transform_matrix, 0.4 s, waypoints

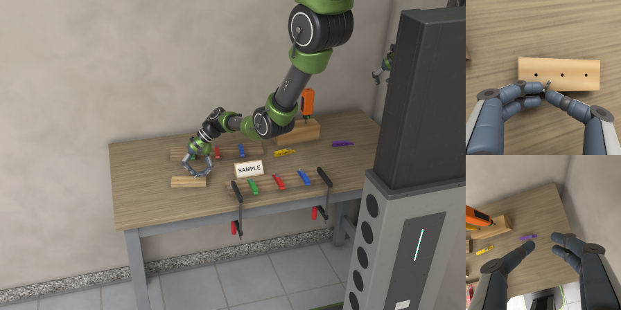R 507 -272 306, 50 -5 -87, -21 -98 -6, 25, tips 0 -22 145, 12 20 146, -12 21 146. L 502 475 15, -30 21 -93, 32 94 11, 4, tips 0 11 129, 12 -9 131, -12 -10 131. Base. Camera -956 724 1038, 82 -22 -53, -27 -96 -1
right matrix: 0.844 -0.205 0.496 0.507 -0.208 -0.977 -0.051 -0.272 0.495 -0.060 -0.867 0.306; gripper: 0.025; thumb: 0.000 -0.022 0.145; index: 0.012 0.020 0.146; middle: -0.012 0.021 0.146
left matrix: -0.900 0.316 -0.300 0.502 0.263 0.943 0.206 0.475 0.348 0.107 -0.931 0.015; gripper: 0.004; thumb: 0.000 0.011 0.129; index: 0.012 -0.009 0.131; middle: -0.012 -0.010 0.131
base: 0.000 0.000 0.000

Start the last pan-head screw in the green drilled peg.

right matrix: 0.844 -0.205 0.496 0.508 -0.208 -0.977 -0.051 -0.271 0.495 -0.060 -0.867 0.306; index: 0.012 0.019 0.146; middle: -0.012 0.020 0.146
left matrix: -0.900 0.316 -0.302 0.500 0.263 0.943 0.203 0.474 0.349 0.104 -0.931 0.013; gripper: 0.000; thumb: 0.000 0.008 0.128; index: 0.012 -0.005 0.129; middle: -0.012 -0.007 0.131
base: 0.000 0.000 -0.001
